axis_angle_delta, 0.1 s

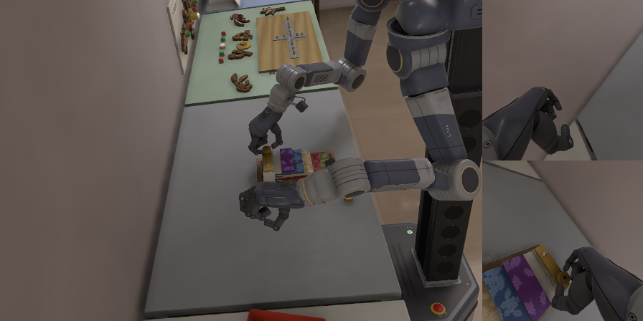R 440 4 62, -1 0 -100, 90 44 -1, 17, tips 18 24 106, 18 69 108, 7 43 69, -10 41 61, -21 39 54. L 468 438 192, 54 10 -84, -82 29 -49, 18, tips 17 -24 107, 17 -70 108, 6 -44 74, -10 -40 66, -21 -39 60. Base. Camera 390 1211 944, 9 -80 -60, -99 -1 -14

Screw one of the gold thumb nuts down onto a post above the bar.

right position: 0.1 0.0 0.0; rotation: 0.01 -0.02 1.00 26.5; gripper: 1.7; thumb: 0.0 0.0 0.0; index: 0.0 0.0 0.0; middle: 0.0 0.1 0.4; ring: 0.0 0.0 0.1; little: 0.0 0.0 0.2
left position: 0.1 0.0 0.0; gripper: 1.8; thumb: 0.0 0.0 0.0; index: 0.0 0.0 -0.1; middle: 0.0 0.0 -0.1; ring: 0.0 0.0 0.0; little: 0.0 0.0 0.0
base: 0.0 0.0 0.0
